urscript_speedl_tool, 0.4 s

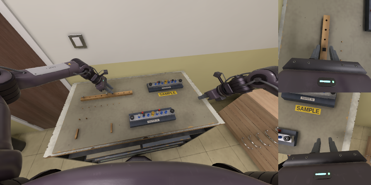R 408 476 365, -18 91 38, 91 0 42, 27. L -215 538 477, 49 87 9, 18 0 -98, 32. Base. Head -2 50. Camera 623, 0 77 64, 100 0 0

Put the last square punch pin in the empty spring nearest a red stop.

speedl(in_tool([0.000, 0.001, 0.000, 0.00, 0.00, 0.00]), a=5) # right
rq_move(193) # right
speedl(in_tool([-0.018, 0.001, 0.036, -0.01, 0.00, 0.02]), a=5) # left
rq_move(191) # left
set_base([0.000, 0.000, 0.000])
set_head([0.00, 0.00])
